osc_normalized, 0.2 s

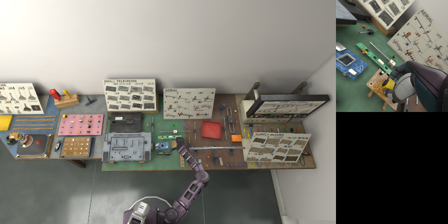R 608 -244 820, 0 0 -100, 100 3 0, 20, tips 13 24 104, 19 57 105, 4 56 105, -8 34 51, -18 33 47. Base. Camera 94 -134 2472, 43 -2 -90, -2 -100 1

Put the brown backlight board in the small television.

[0.002, 0.056, 0.217, 0.000, 0.000, 0.000, 0.87, -0.007, -0.041, 0.020, 0.000, 0.028, 0.012, -0.001, 0.021, 0.012, 0.000, -0.001, -0.010, 0.004, 0.007, -0.006, 0.000, 0.000, 0.000]
